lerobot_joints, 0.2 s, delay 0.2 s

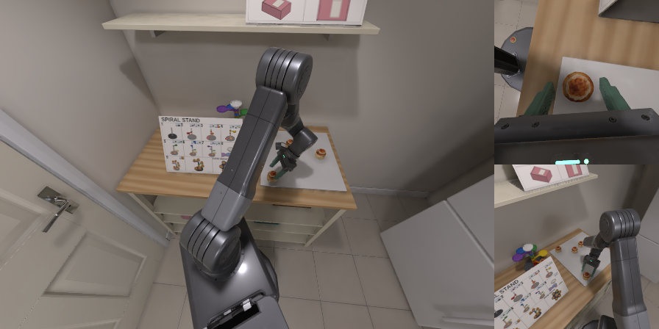R joints 58 53 82 23 69 34, 308 -365 920, 13 49 -86, 97 -26 0, 69. Torso joints 541. Base. Head -24 50. Camera -99 -34 1578, 59 -26 -77, -41 -91 0
{"j1.pos": 58.4, "j2.pos": 53.0, "j3.pos": 81.6, "j4.pos": 22.8, "j5.pos": 69.0, "j6.pos": 33.8, "grip.pos": 63, "t1.pos": 541.1, "forward.pos": 0.0, "left.pos": 0.0, "turn_left.pos": 0.0, "pan.pos": -24.1, "tilt.pos": 50.0}

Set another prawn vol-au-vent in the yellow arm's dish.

{"j1.pos": 58.4, "j2.pos": 56.8, "j3.pos": 81.3, "j4.pos": 23.4, "j5.pos": 65.8, "j6.pos": 32.4, "grip.pos": 63, "t1.pos": 541.1, "forward.pos": -0.1, "left.pos": -0.1, "turn_left.pos": 0.0, "pan.pos": -24.2, "tilt.pos": 49.9}
